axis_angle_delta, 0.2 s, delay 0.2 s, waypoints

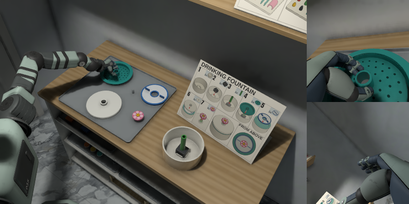R 445 -334 341, 54 83 16, 83 -55 4, 81, tips 13 -10 103, 18 89 104, 3 90 105, -11 90 102. L 394 722 30, 52 -3 -86, -5 -100 0, 33, tips 12 -16 105, 20 -61 105, 5 -61 106, -8 -34 55. Camera 503 -506 1193, 5 65 -76, 100 -8 0

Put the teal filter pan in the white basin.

right position: 0.0 0.0 0.0; rotation: 0.97 -0.24 -0.02 0.1
left position: -0.1 0.0 0.1; rotation: -0.97 -0.21 0.13 0.4; gripper: 1.4; thumb: 0.1 -1.0 -0.2; index: 0.0 0.6 0.0; middle: 0.0 0.6 -0.2; ring: 0.0 0.0 -0.1
